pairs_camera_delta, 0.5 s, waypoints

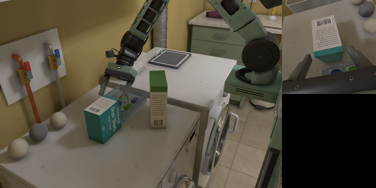R -109 7 891, -34 93 -16, -86 -23 45, 88. Camera 591, -3 -86 -51

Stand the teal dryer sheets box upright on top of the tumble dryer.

position x=-21 y=+60 z=-12 rotation rx=+0.5 ry=-0.2 rz=+0.1 grip=-6
